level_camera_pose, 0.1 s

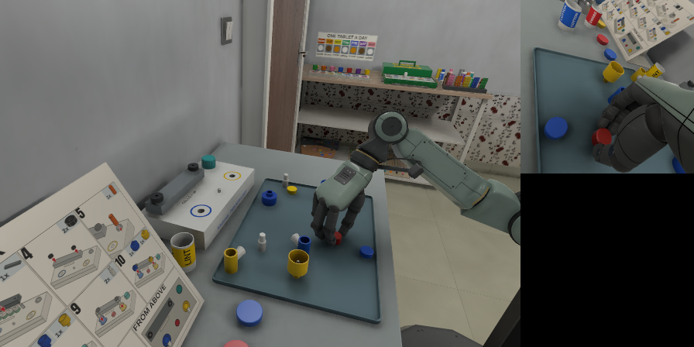R 192 464 561, 0 100 0, -85 0 -52, 24, tips 19 33 148, 31 76 150, 8 76 150, -14 48 79. Base. Camera 1291, 2 49 87, 100 -4 0
R548616390500600500415500448024t500500500i500500500m500500500r500500500 B500500500

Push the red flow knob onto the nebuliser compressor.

R548613390500600500415500448008t501510498i500496499m500497499r500500497
